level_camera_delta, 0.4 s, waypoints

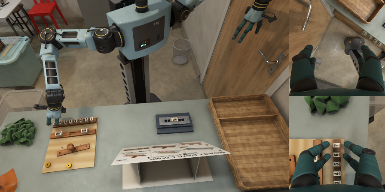R -536 790 452, -42 91 -4, -10 0 99, 34, tips 19 -25 131, 19 25 131, -19 24 131, -19 -25 131. L 505 515 778, 0 100 0, -84 0 -55, 112, tips 19 66 131, 19 -66 131, -19 -66 131, -19 66 131. Base. Camera 863, -4 80 60, 100 5 0

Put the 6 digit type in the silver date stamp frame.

R500523500500500500501t500499500i500501500m500502500r500499500 L500500500 B500500500
